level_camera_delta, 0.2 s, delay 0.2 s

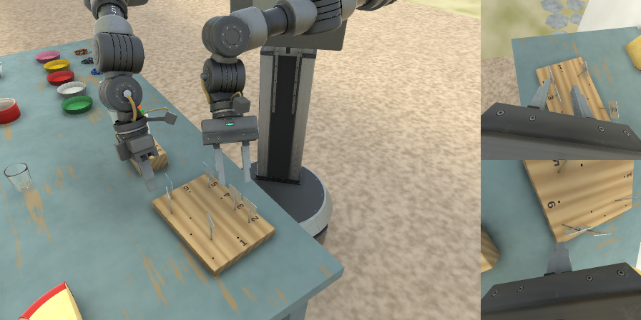R -202 523 569, 21 93 -31, 52 -37 -77, 0. L -14 464 526, 10 77 -64, -99 0 -16, 40. Camera 581, 0 62 78, 100 1 0

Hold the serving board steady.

R505504493 L500509501500500500500
